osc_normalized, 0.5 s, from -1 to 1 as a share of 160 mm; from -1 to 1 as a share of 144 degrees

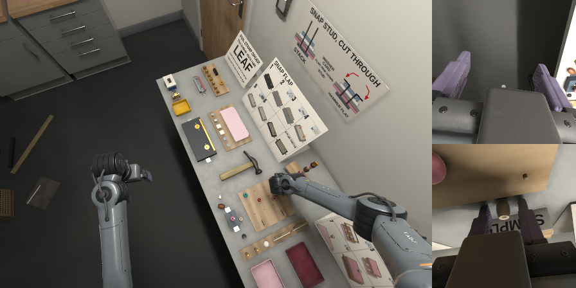R 349 -374 20, 13 -45 -88, 96 26 1, 40. L 420 260 264, 0 0 -100, 0 -100 0, 94. Base. Camera 215 -9 1043, 36 -6 -93, -17 -99 0

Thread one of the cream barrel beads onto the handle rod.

[0.001, 0.000, -0.008, 0.000, 0.000, 0.000, 1.00, 0.000, 0.000, 0.000, 0.000, 0.000, 0.000, -1.00, 0.000, 0.000, 0.000]
